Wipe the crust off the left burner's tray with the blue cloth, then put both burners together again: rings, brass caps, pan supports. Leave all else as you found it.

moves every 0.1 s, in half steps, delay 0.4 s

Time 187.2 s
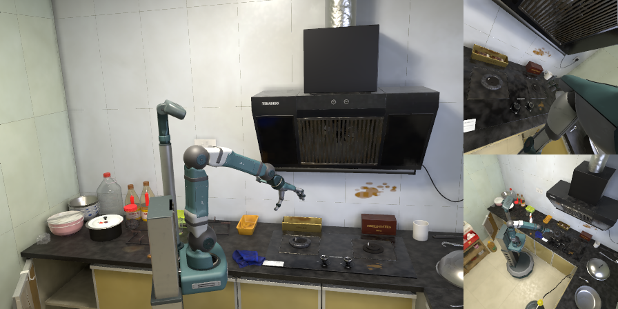C513 R556670687510599507586488549096t515470612i521624612m504624613e456591624

R501540368498530496500
R495542370498532496500
R493544371498532496500
R491546371498532498500
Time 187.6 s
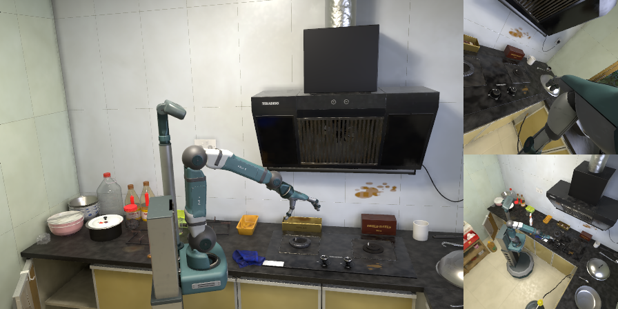C513 R565673662513599505595486528096t515470612i521624612m504624613e454591623

R491546371498532498500
R491546369498534498500
R491546369498534498500
R491546369498532498500
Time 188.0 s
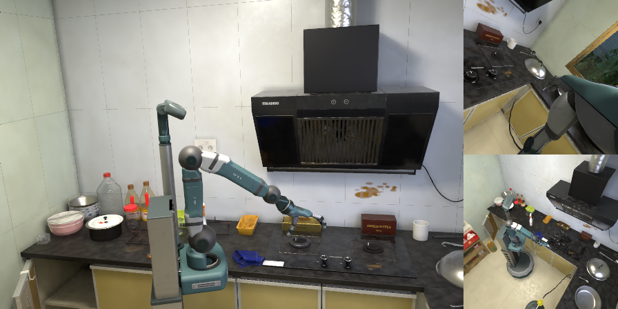C513 R564682636517599502598483506096t515470612i521624612m504624613e451591624

R489546371496532498500
R489544371496532498500
R489546369496532496500
R489546371496530498500
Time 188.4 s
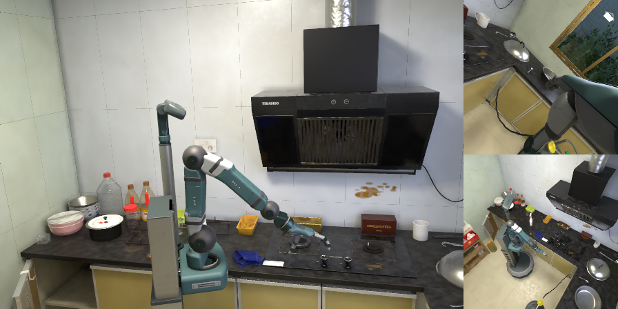C513 R562692610518598498597481482096t515470612i521624612m504624613e456591624

R488542379498526498500
R489536397498522498500
R490528421498516498500
R492514456498508500500
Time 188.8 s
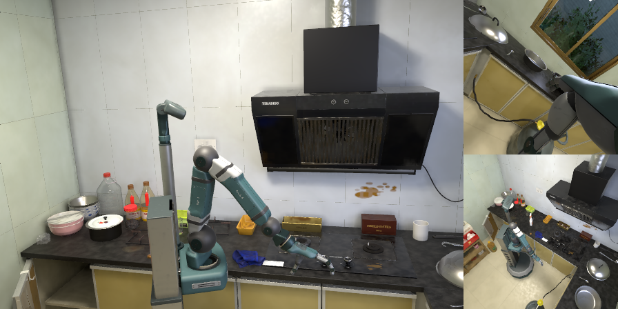C513 R560701584519598492590479461096t515470612i521624612m504624613e467592619

R495504482498502500500
hold
hold
hold
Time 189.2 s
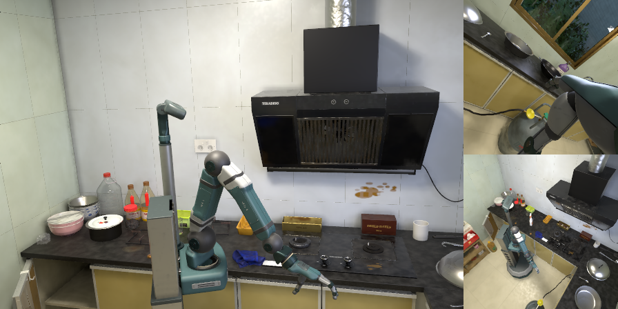C513 R559709564519598489582478447096t515470612i521624612m504624613e477595611

R500500500
B498500503
B493500510
B487500520
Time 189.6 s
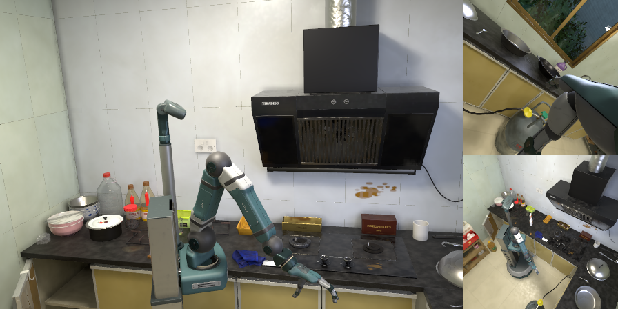C513 R558710562519597488581477447096t515470612i521624612m504624613e478595610

B480499530
R500498502 B475499538
B469499545
B465498551
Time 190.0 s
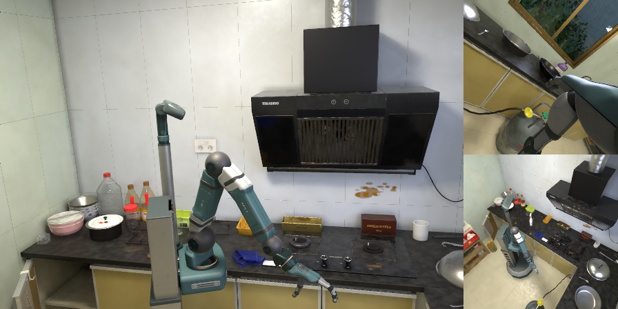C513 R558710563519597488582478448096t515470612i521624612m504624613e477595610

B460498559
B456497565
B452497570
B450497574
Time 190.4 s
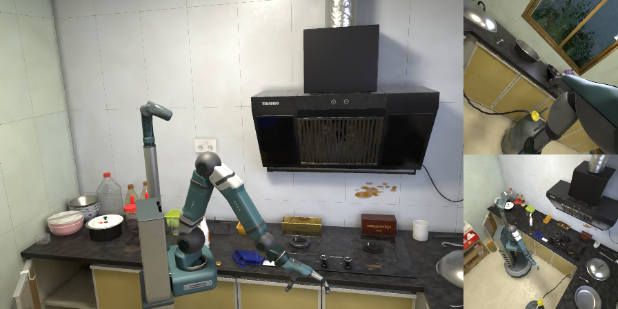C513 R552710576520597490588478458096t515470612i521624612m504624613e468595612

R500500502 B447496577
B445496581
B444496581
B444495582
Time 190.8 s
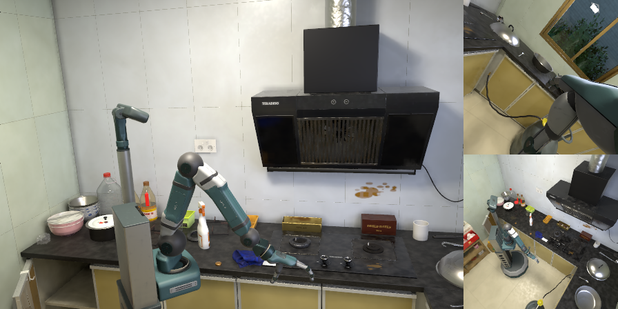C513 R540710594522597495595477477096t515470612i521624612m504624613e451595613

B444495583
B446495579
B447496577
B449496574
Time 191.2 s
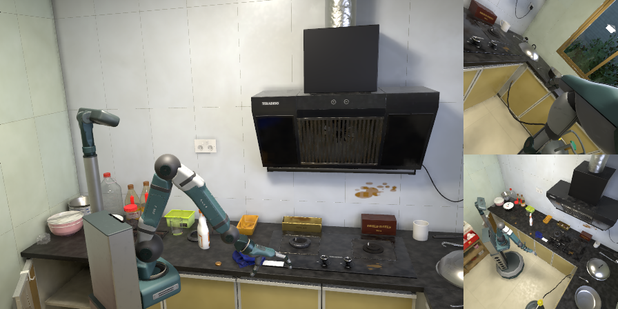C513 R521710613523597500597477501096t515470612i521624612m504624613e430595609

B451496570
B455497565
B460497558
R502502500 B464497553
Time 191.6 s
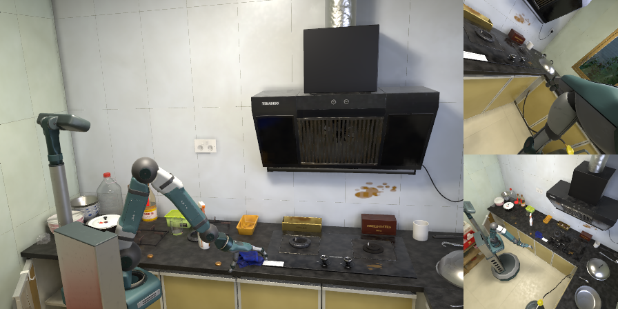C513 R498710626522597506594477524096t515470612i521624612m504624613e411595601

B469498545
B474498535
B479498529
R502500500 B485499521
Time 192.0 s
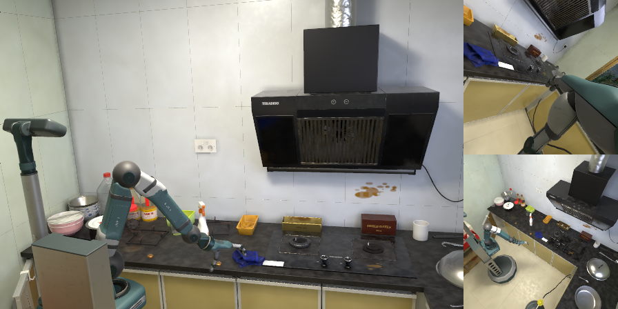C513 R478710633520597510588477542096t515470612i521624612m504624613e397595590

B492499511
B499499506
B506499510
B514499520
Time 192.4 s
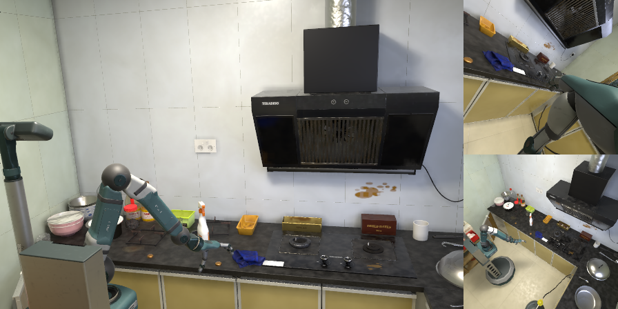C513 R466710634519597512583477551096t515470612i521624612m504624613e389595583

B522500533
B531501547
R500500502 B539501557
B546502564
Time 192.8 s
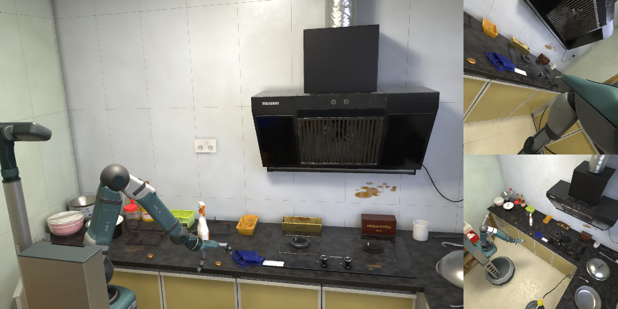C513 R466709636519597512582477552096t515470612i521624612m504624613e388595582

R500502502 B551503572
R498500502 B556505579
R498500502 B561505583
B563506584
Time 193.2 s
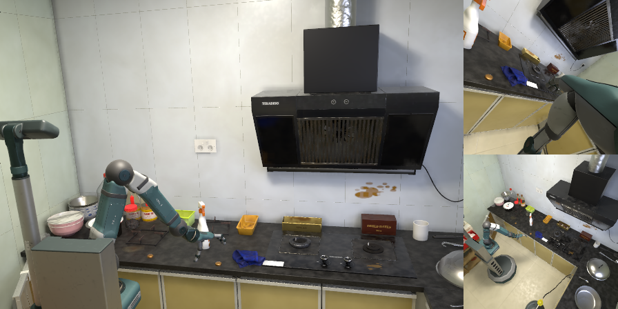C513 R458710661518597514576477561096t515470612i521624612m504624613e388595596

B565506585
B565507584
B565506581
B562506577
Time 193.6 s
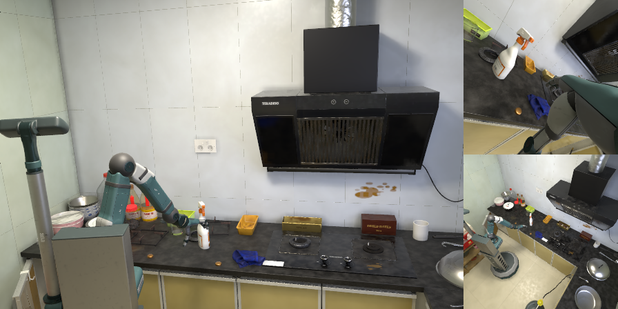C513 R437710704514597518560477577096t515470612i521624612m504624613e383595624

B559506572
B554505567
B549505557
B542504549
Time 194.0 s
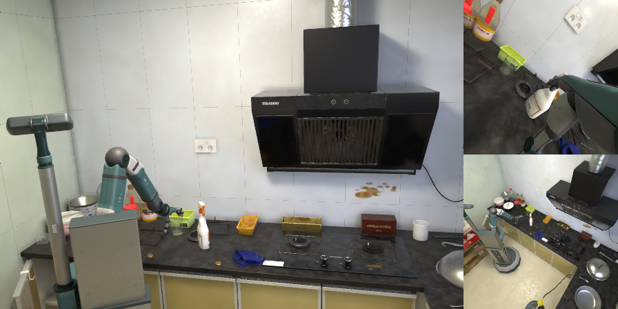C513 R402710745509597521539478589096t515470612i521624612m504624613e370595655

B535503539
R502498498 B527503529
B519502520
B510502509
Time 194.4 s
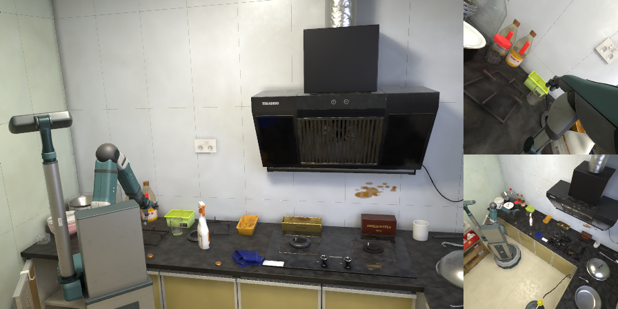C513 R367710772505597522521478595096t515470612i521624612m504624613e353595677

R502500498
hold
hold
hold
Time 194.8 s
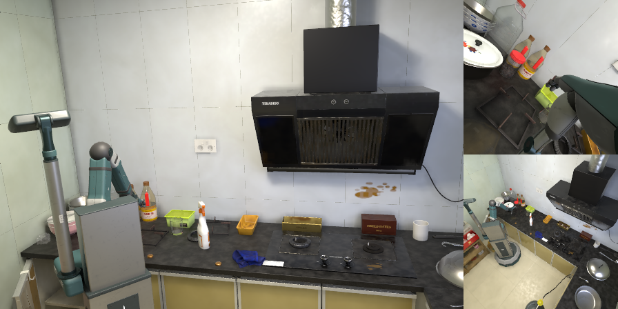C513 R350710782503597522513478597096t515470612i521624612m504624613e342595687

hold
hold
hold
hold
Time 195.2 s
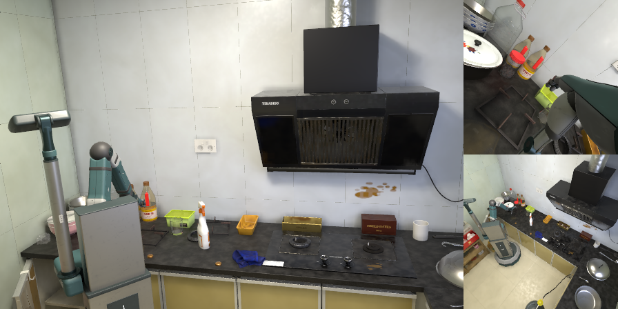C513 R351710782503597522513477597096t515470612i521624612m504624613e342595688

hold
hold
R530510510500506500500 B500500500
R561522519500514500500
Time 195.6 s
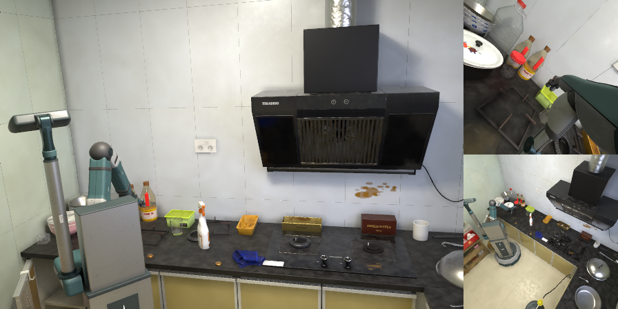C513 R350710782503597522513477597096t515470612i521624612m504624613e342595688

R591534529500520500500
R609538532500522500500
R618540534500522500500
R622542534500522498500
R622544534502522498500
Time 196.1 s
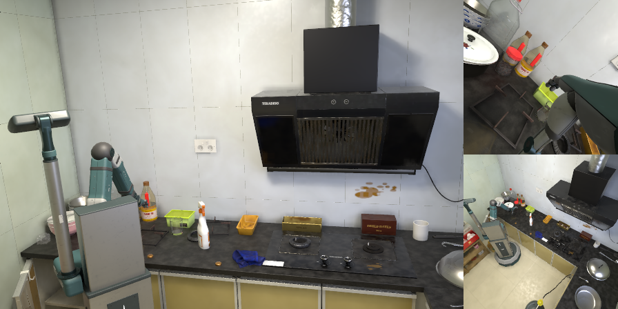C513 R356712784504597522517478596096t515470612i521624612m504624613e344597692

R622542534502520498500
R622540534500518498500
R621540532500518500500
R617540530502516500500
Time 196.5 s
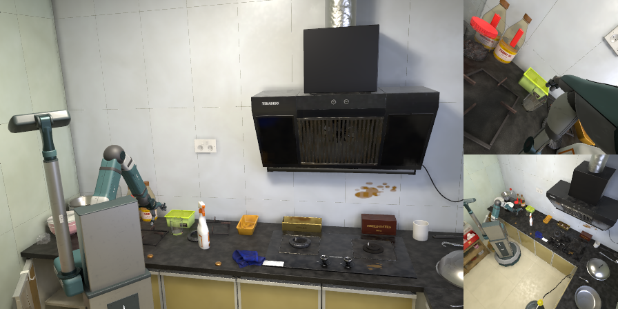C513 R380721791507598521532478592096t515470612i521624612m504624613e353604704

R605536527502514498500
R583528522502510498500
R561518515500508498500
R534508508
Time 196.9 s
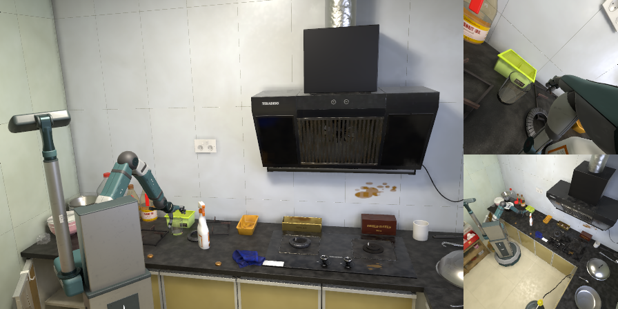C513 R405730799510598519545478587096t515470612i521624612m504624613e366615714

hold
R502500498
hold
hold
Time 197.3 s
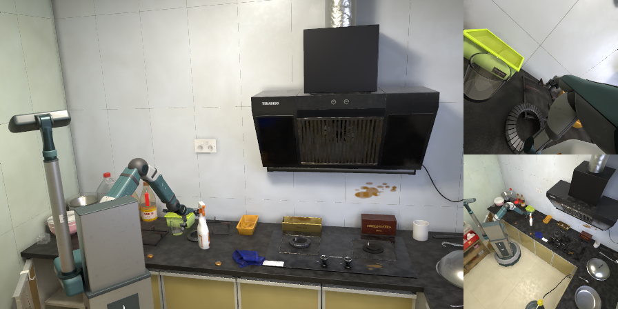C513 R422736804511598519552478583096t515470612i521624612m504624613e374624720

hold
R508524500498502502500
R516548501494502504500
R520562503492502506500
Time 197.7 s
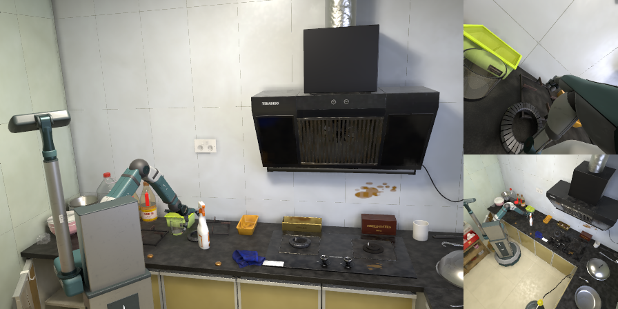C513 R424736804512597519552478582096t515470612i521624612m504624613e375625720

R518562501494502504500
R516556501498502502500
R512546503
R506528502
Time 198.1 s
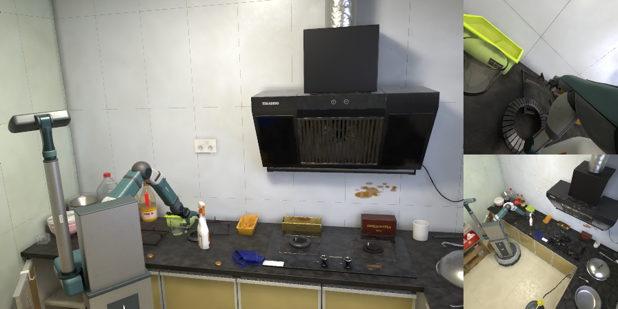C513 R426743804510598516553481582096t515470612i521624612m504624613e377629722

hold
R500500498
hold
hold
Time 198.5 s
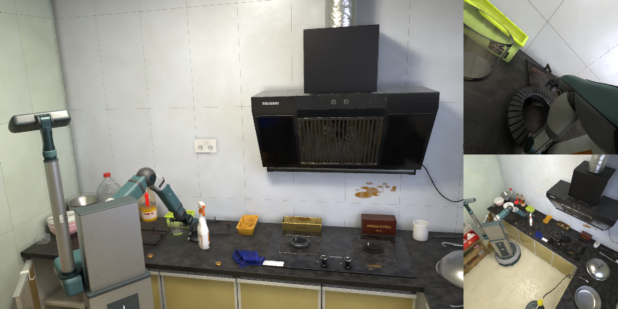C513 R429754805509599514555484582096t515470612i521624612m504624613e381638726

hold
Rt501503503i500496504m500495504
hold
Rt500503502i500495504m500495504
Rt500502502i500492505m500495504
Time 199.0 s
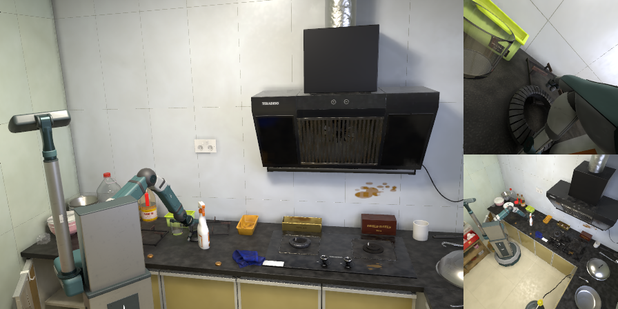C513 R429755805509599514555483582096t515470612i521624612m504624613e381639726

Rt500502501i500493504m500495503
Rt501500500i500493504m500495503
Rt500496497i500494503m500494503
Ri500495503m500495503
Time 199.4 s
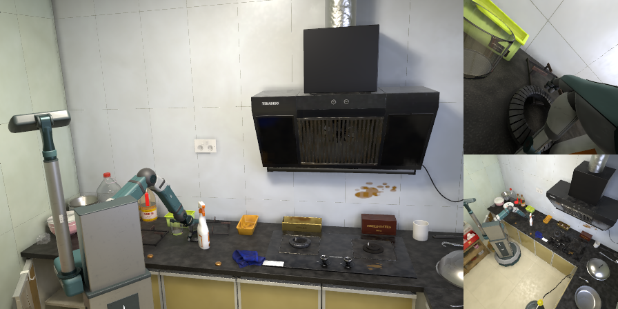C513 R429755804509599514555483582096t515473614i521619616m504619617e381639726

Ri500499501m500495503
Ri500501499m500496503
Rm500495503
R500500500i500499501m500499500
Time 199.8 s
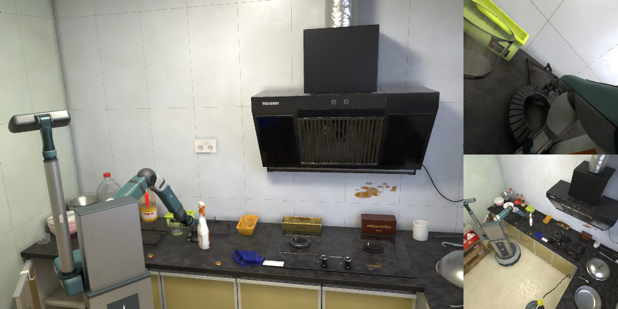C513 R429755805509599514555483582096t516472614i521611621m504613622e381639726

Rt500506504i500494503m500498500
Rt500515508i500487505m500495500
Rt501525510i500480505m500490501
Rt501525508i499481504m500489501
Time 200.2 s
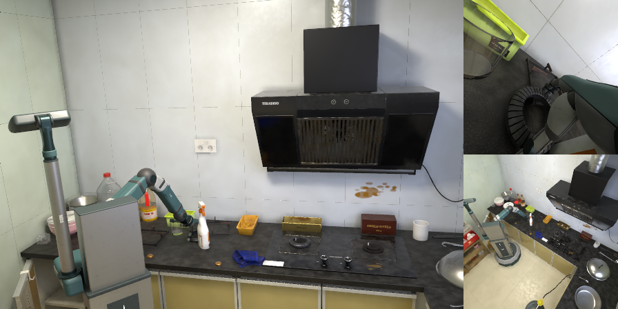C513 R429755805509599514555483582096t515470613i521611621m504608625e381639726

R494484502t501527507i499478505m500487502
R482456505498498502500t499527507i499477505m500486502
R464424502496494502500i499475506m500485502
R444402493494492504500t497524505m500484501
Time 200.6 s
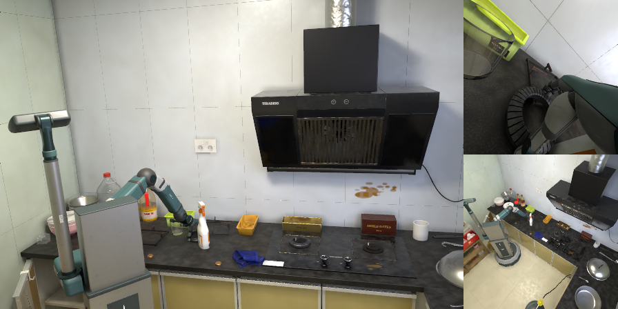C513 R429755805509599514555483582096t516477617i521606624m504606624e381639726

R429404474490492505500
R418420452490492507500
R420442428490494505500
R433460404492498506500t497524505m501485501
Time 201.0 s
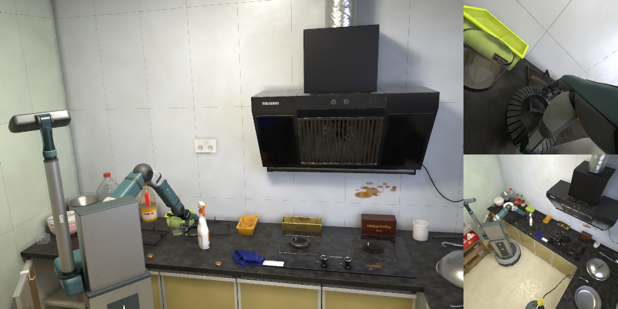C513 R424744805508599512553485584096t517478619i521607624m504607625e378632724

R452476387492504506500
R470490376494508506500
R482498373494512504500
R486502373496514504500t496523505i500474505
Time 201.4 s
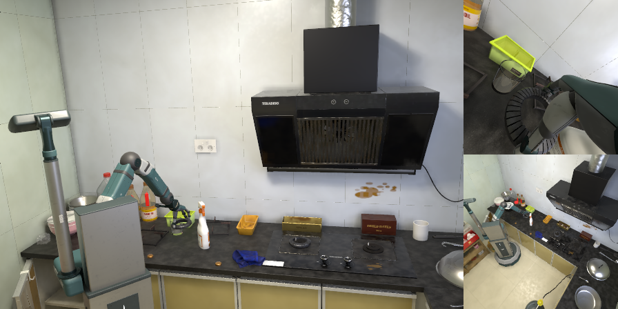C513 R408728792504600506549493587096t517478619i521607623m504606625e367614713

R490502381496514502500
R493502398496512502500
R498502430496510502500
R502500466
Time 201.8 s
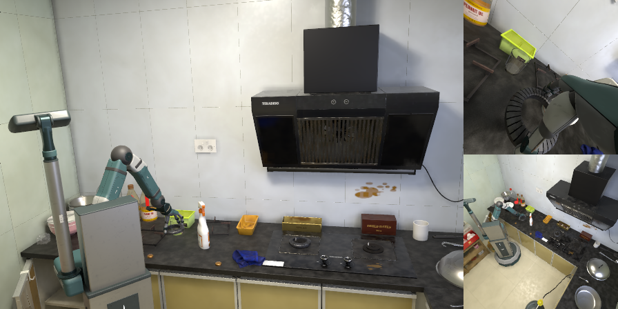C513 R401726766501600502555497584096t516478619i521607624m504606625e362603699

R503500490
hold
hold
Rt497521505i499473505m501484501
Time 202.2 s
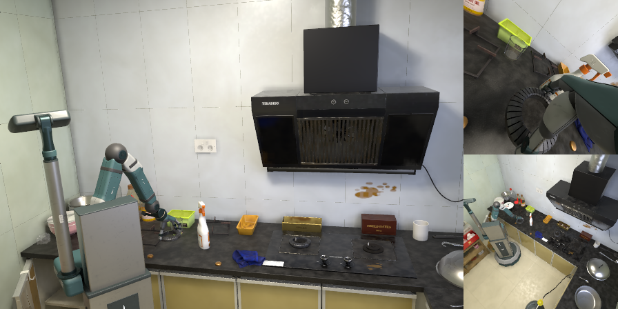C513 R399727748500600501561499579096t515479619i522607624m504607625e359598689

hold
B498500504
B493500511
B488500520
B483500529
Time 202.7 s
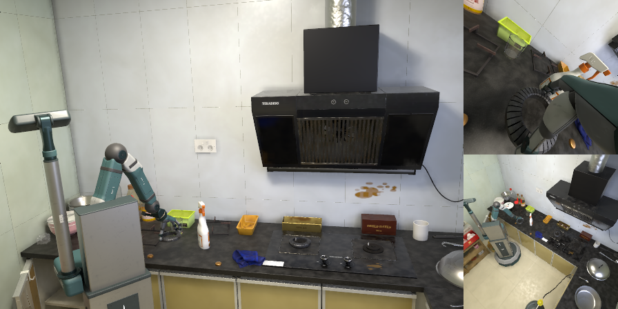C513 R400727748500600500561500579096t515478619i522607624m505607625e359598688

Rt499521505i498473505 B479499537
B475499545
R500498500 B471498552
B466498558
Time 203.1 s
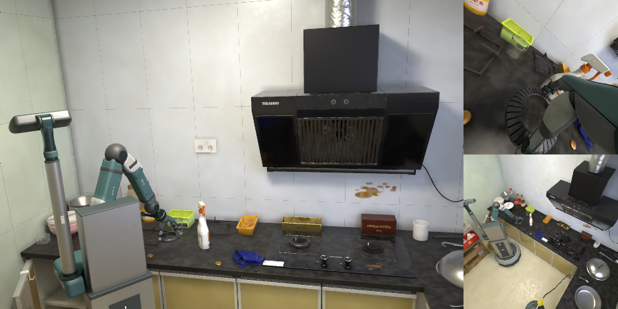C513 R398727747500600500559500581096t514478619i522606624m505607625e359598686

Rt499520505 B463498563
B460497567
R498498500 B457497574
B454496576
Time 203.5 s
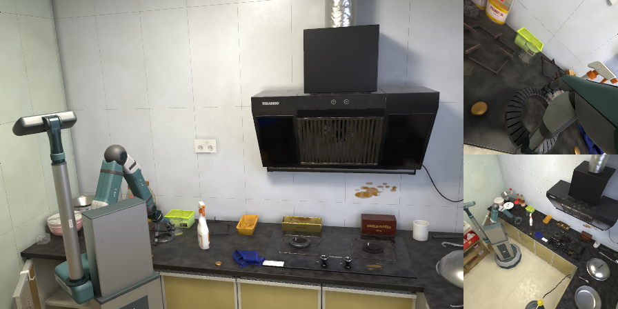C513 R391727744500600500547500588096t515478619i522607624m505607625e361598679

B452496580
R500500500t500519505i498473505m500484502 B451496582
B451496582
B449495584
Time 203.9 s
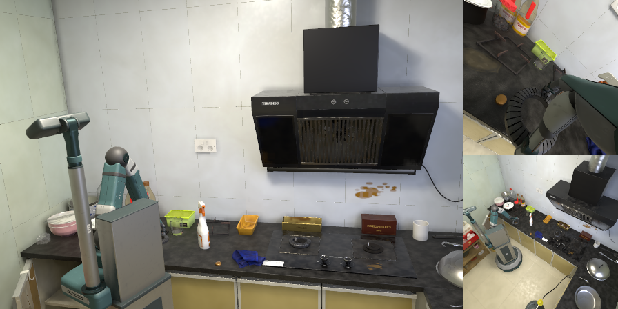C513 R383727737500600500528500596096t515478619i522606624m505606625e366598668

B449495584
B450495581
Rt497519504 B451496579
B452496577
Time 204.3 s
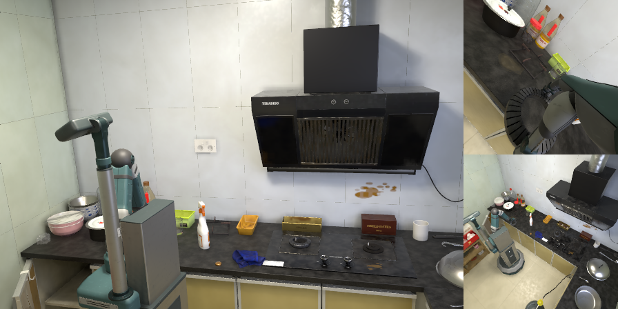C513 R374727727500600500504500600096t517478619i521606624m504606626e374598657

B453496576
B456496572
Rt496518504i499472505m501484501 B458497567
B461497562
